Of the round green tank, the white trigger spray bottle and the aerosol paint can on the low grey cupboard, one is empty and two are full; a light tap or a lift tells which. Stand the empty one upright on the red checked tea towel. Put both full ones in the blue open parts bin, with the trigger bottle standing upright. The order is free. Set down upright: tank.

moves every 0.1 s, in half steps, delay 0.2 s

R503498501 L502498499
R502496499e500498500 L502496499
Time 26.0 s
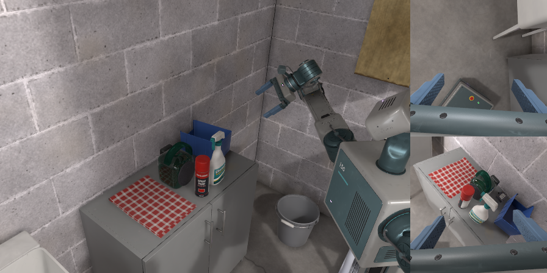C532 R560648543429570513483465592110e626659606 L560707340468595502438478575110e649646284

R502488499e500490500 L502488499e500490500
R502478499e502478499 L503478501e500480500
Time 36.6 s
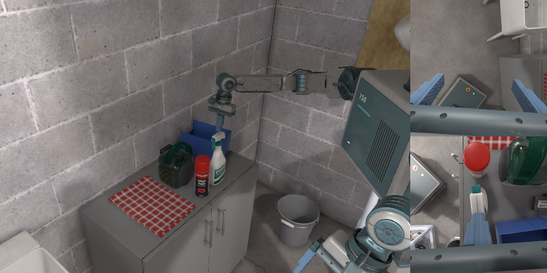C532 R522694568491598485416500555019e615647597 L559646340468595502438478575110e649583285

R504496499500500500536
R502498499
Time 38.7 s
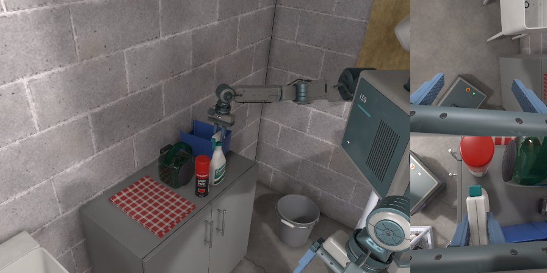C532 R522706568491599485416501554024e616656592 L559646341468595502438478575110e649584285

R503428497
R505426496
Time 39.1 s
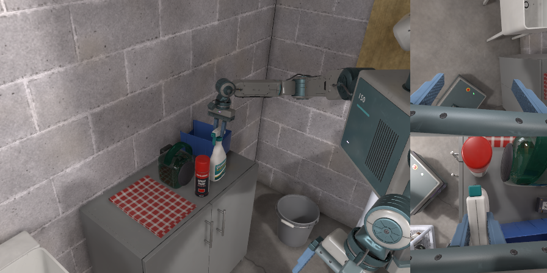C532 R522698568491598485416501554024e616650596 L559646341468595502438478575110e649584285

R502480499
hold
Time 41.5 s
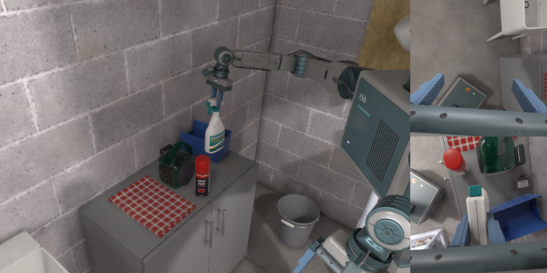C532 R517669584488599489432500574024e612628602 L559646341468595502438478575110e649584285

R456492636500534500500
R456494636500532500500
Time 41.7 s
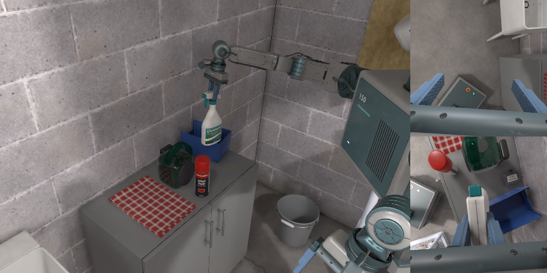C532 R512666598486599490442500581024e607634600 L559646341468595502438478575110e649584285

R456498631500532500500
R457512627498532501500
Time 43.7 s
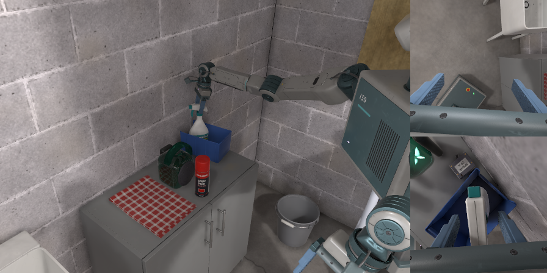C532 R499705636484599495470500595062e579648582 L559646341468595502438478575110e649584284

hold
hold
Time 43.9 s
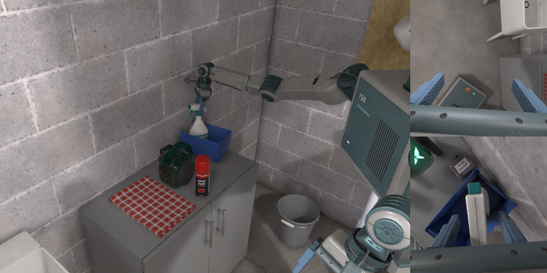C532 R499705636484599495470500595062e579648582 L559646341468595502438478575110e649584284

hold
R504476499
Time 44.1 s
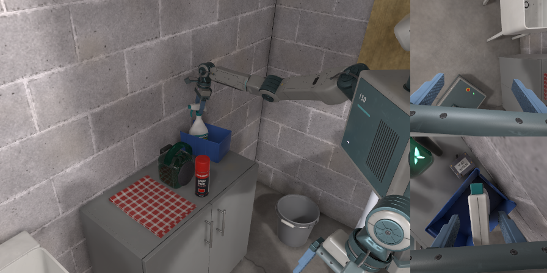C532 R499705636484599495470500595062e579648582 L559646341468595502438478575110e649584284

R504452501
R508416497
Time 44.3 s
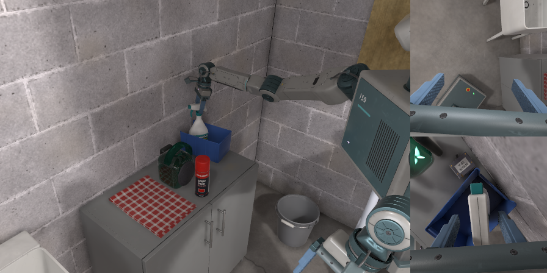C532 R499705636484599495470500595062e579648583 L559646341468595502438478575110e649584284

R509396489499498503518
R499406454496492508500
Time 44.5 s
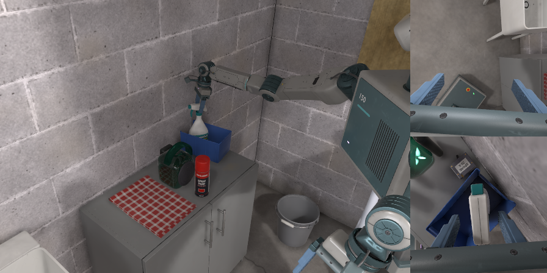C532 R499702636484599495470500595062e581647584 L559646341468595502438478575110e649584284

R487434413493484511525
R477470379490478514500
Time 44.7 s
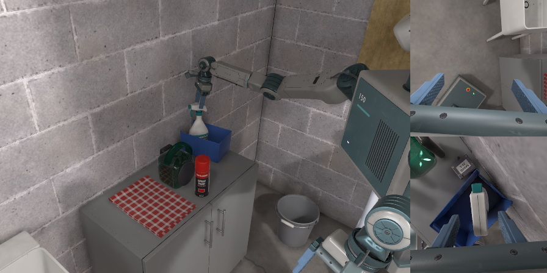C532 R499694635483598495470500595062e584646586 L559646341468595502438478575110e649584284

R472494362491474516514
R469512354489474517500
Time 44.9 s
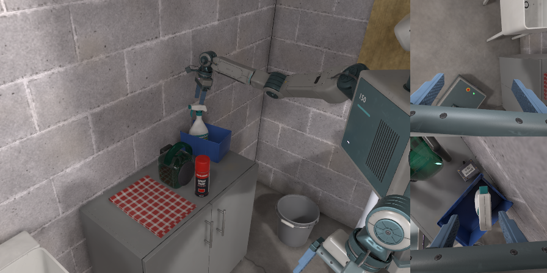C532 R498689629480598493466500594085e587647587 L560646341468595502438478575110e649584284

R468520352489474517500
R470526352487474517500
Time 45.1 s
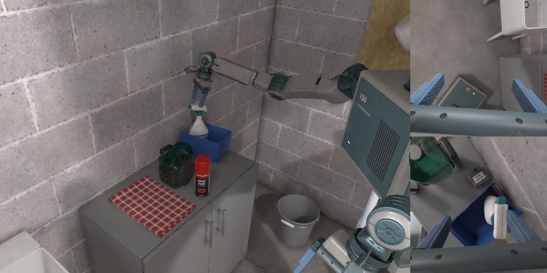C532 R496688618477597489459501591089e591651587 L560646341468595502438478575110e649584285

R470526352488474519500
R471528354488474519500
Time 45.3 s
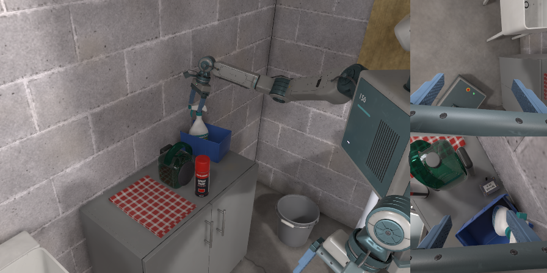C532 R493690607474595485453501588089e592654586 L559646341468595502438478575110e649583285

R472526355488474519500
R470526358489474517500
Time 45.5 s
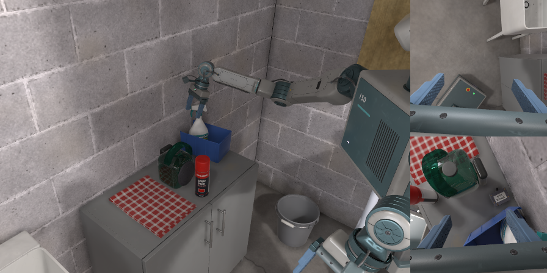C532 R491692598471594481448502586089e593656586 L559646341468595502438478575110e649583285

R472526364489476517500
R476522381490480514500
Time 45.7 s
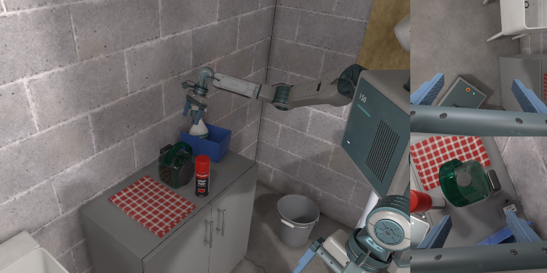C532 R488695584467591475441501581089e593662582 L559646341468595502438478575110e649584285

R483516407493484511500
R491508442496490508500
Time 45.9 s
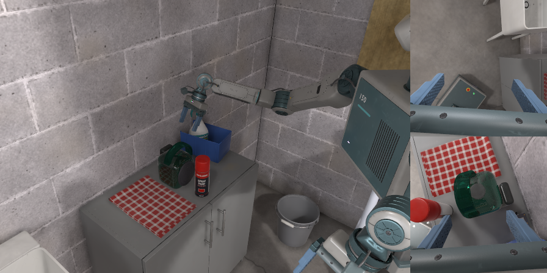C532 R485697574465589470436501577089e593667578 L559646340468595502438478575110e649584285

R496502470498494505500
hold
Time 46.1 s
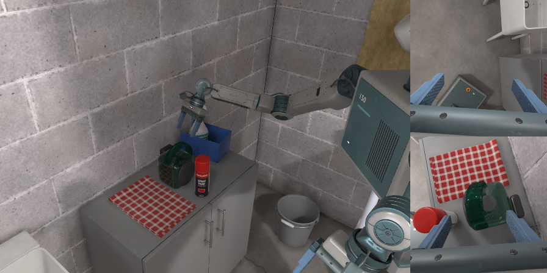C532 R484699567464587467433500574089e592669575 L559646340468595502438478575110e649584285

hold
hold
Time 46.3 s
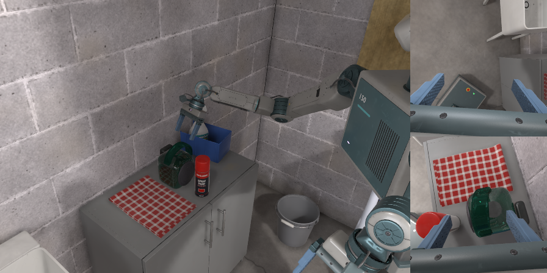C532 R483699564464587466432500573089e592670575 L559646340468595502438478575110e649584284

hold
hold
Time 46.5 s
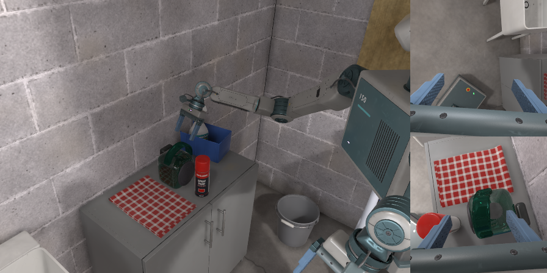C532 R483699564463587466432500573089e592670575 L559646340468595502438478575110e649584284

hold
R501498502
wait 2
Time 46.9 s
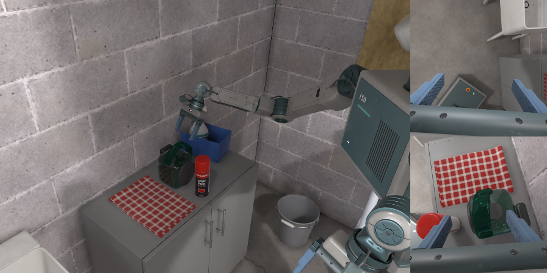C532 R483699564463587466431500573089e592670575 L559646340468595502438478575110e649584284

hold
hold
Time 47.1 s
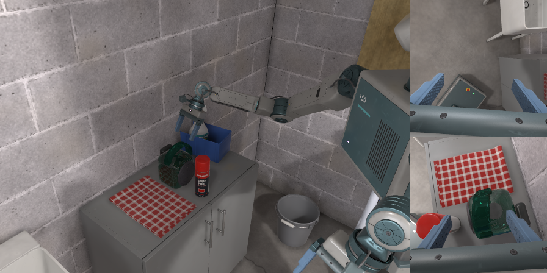C532 R483699564463587466431500573089e592670575 L559646340468595502438478575110e649584284

R497516497
R494536494
R488560489
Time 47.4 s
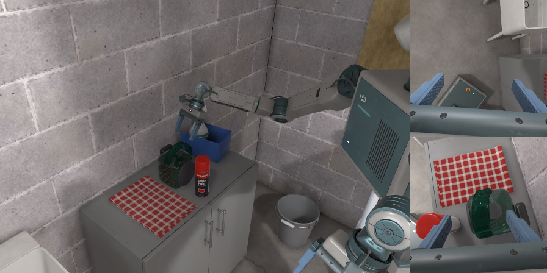C532 R483700564463587466431500573089e592670575 L559646340468595502438478575110e649584285

R485574486500502500483
R487572486
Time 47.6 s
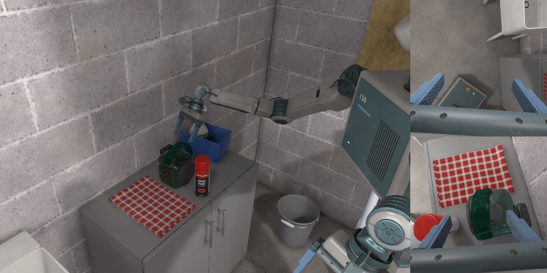C532 R482702564463587466431500573089e591671574 L560646340468595502438478575110e649584285

R490558489
R496536493
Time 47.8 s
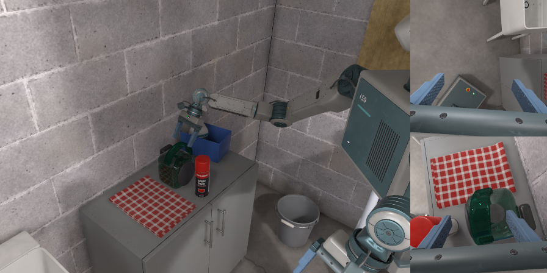C532 R481710563463587466432500573087e590674569 L559646340468595502438478575110e649584285

hold
hold
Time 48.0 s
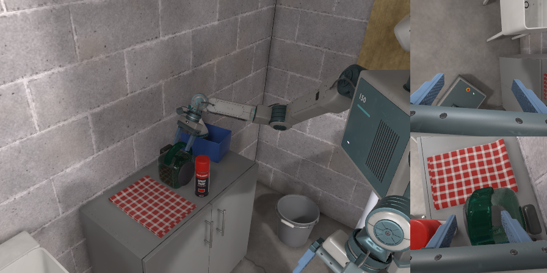C532 R480714562463587466432500573072e589676568 L559646340468595502438478575110e649584285

R502500499500500500460
R502498499500500500460
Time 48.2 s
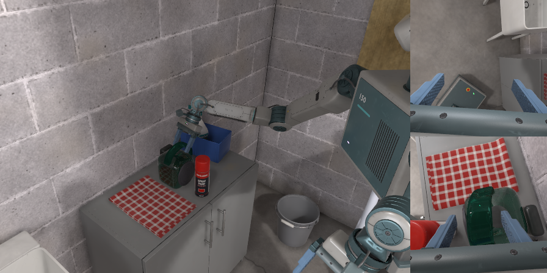C532 R480715562463587466432500573072e589676567 L559646340468595502438478575110e649584284

R502498499500500500460
R502498499500500500490
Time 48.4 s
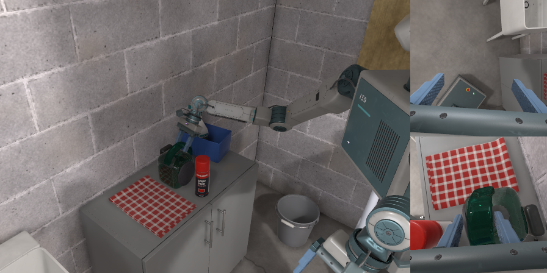C532 R480715562463587466432500573038e589676567 L560646340468595502438478575110e649584284

R503496501500500500490
R503484501500500500490
R503470501
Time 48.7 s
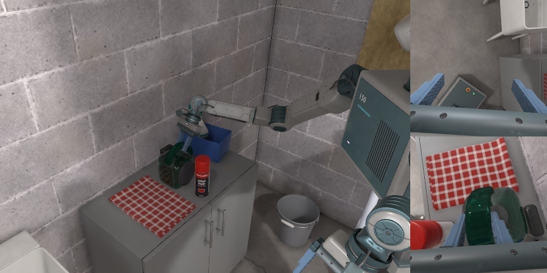C532 R480715562464587466432500573038e589676567 L559646340468595502438478575110e649584284

R500448500
R502434499
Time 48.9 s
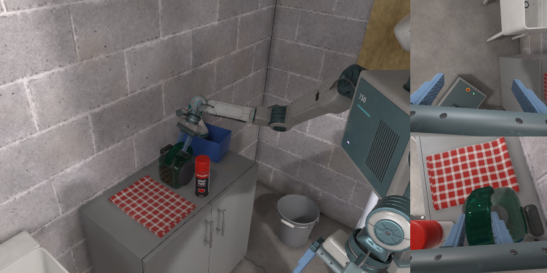C532 R480714562464587465432501573038e589675567 L559646341468595502438478575110e649584284

R504432499
R504440499
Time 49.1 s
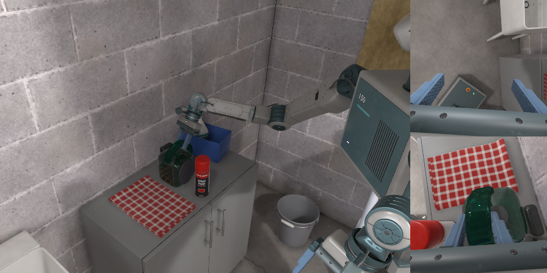C532 R479710562464587466432501574038e589674568 L559646341468595502438478575110e649584284

R503456501
R502474499
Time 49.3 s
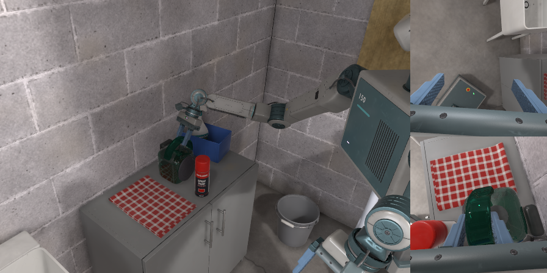C532 R480705562464587466432501573038e588673570 L559646341468595502438478575110e649584284

hold
hold
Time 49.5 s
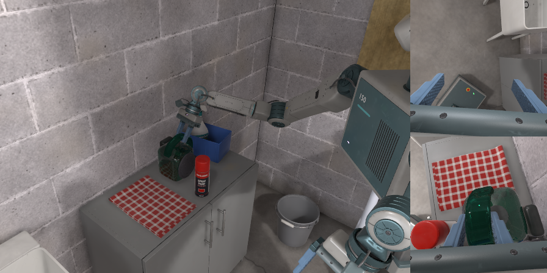C532 R480703562464587466432501573038e588672570 L559646341468595502438478575110e649584284

hold
R503494501501500504500
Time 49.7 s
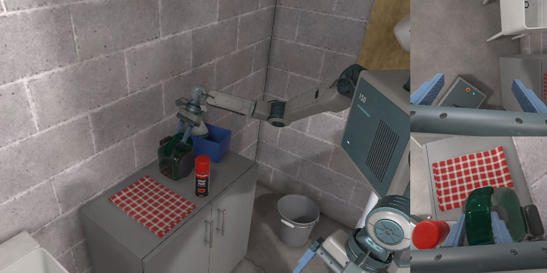C532 R480703562464587466432501573038e588672570 L559646341468595502438478575110e649584284

hold
hold
hold
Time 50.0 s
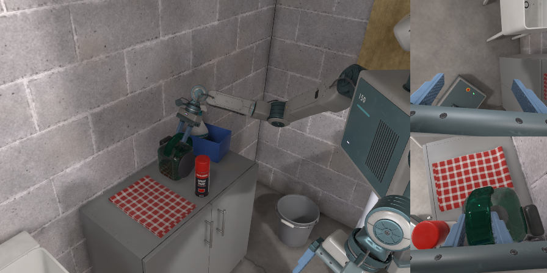C532 R480702562464587466432501573038e588672571 L559646341468595502438478575110e649584284

R495494480503502501500
R486494460503504501500
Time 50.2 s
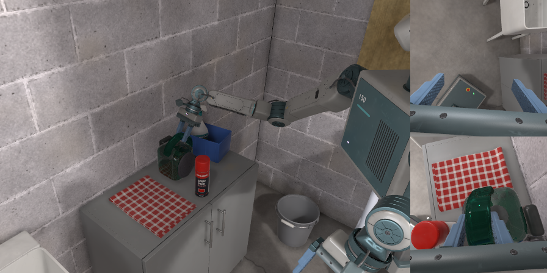C532 R480702562463586466432500573038e588672571 L559646341468595502438478575110e649584284

R473494427501508502500
R462492401501512502500
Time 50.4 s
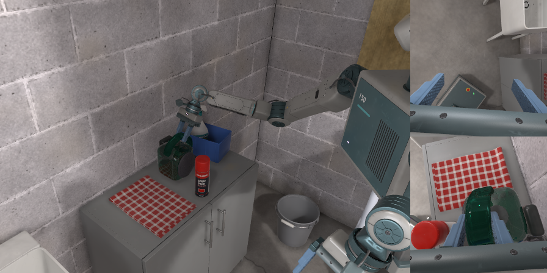C532 R479703561463587466432500574038e588673569 L559646341468595502438478575110e649584284

R453492381498516501500
R450490371499518503500
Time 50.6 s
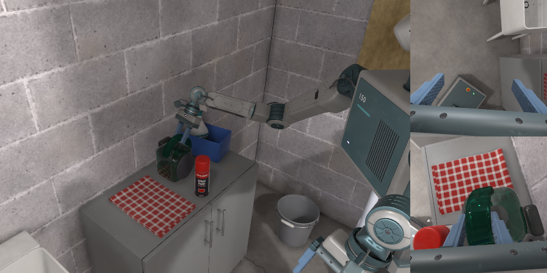C532 R477702556462587468434500575038e585676564 L559646341468595502438478575110e649584285

R448492368499518503500
R448492368499518503500
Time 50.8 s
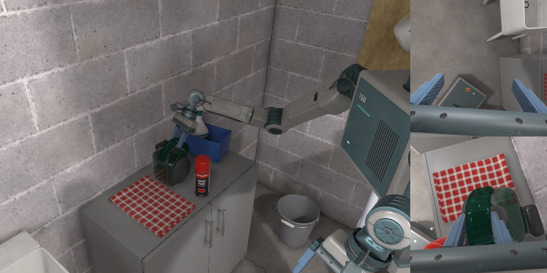C532 R473702546461587469438500578038e581679557 L559646341468595502438478575110e649583285

R446498368499518503500
R450510373499516503500
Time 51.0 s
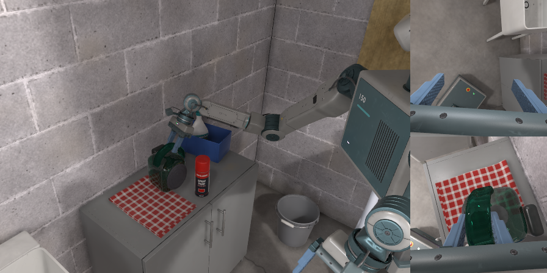C532 R469702536459587471442500581038e577682548 L559646340468595502438478575110e649584285

R461534397499514503500
R472554425
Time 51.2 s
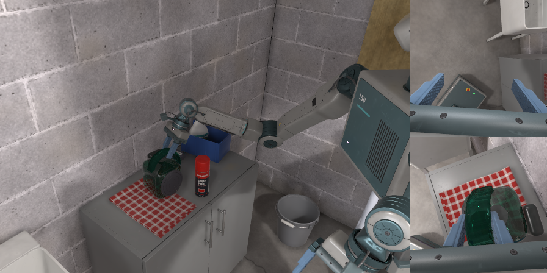C532 R465702528458587472445500583038e574683543 L559646340468595502438478575110e649584285

R486560458500506500500
R495554480501504497539
